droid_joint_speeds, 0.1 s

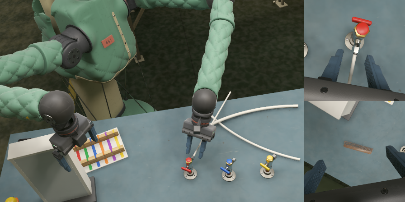R joints -1 115 15 98 117 -98 14, 608 -647 350, 0 0 -100, 0 100 0, 110. L joints 104 3 -106 79 -66 49 -15, 799 -336 81, 5 -50 -87, -99 -11 0, 40. Torso joints 538. Camera 1221 -930 1195, -47 48 -74, 81 57 -14

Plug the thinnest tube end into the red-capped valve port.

[0.00, 0.00, 0.00, 0.00, 0.00, 0.00, 0.00, 0.00, 0.12, 0.02, 0.14, -0.04, 0.09, 0.18, -0.01, 0.63, 0.000]
